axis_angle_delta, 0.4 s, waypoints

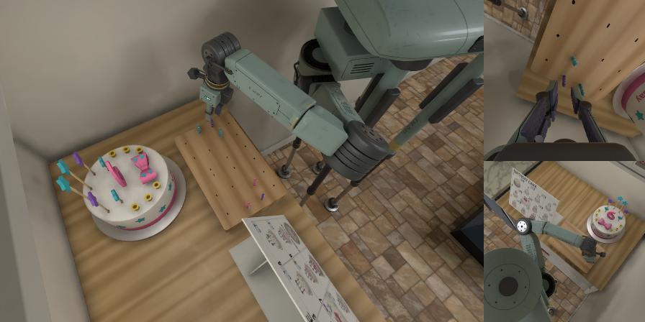R 559 29 977, 17 -12 -98, 62 79 1, 23. Base. Camera 553 539 1591, -9 -46 -88, -99 16 1

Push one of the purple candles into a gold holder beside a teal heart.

position: -0.1 0.0 -5.1; rotation: -0.90 0.16 -0.40 0.1
base: 0.0 0.0 0.0
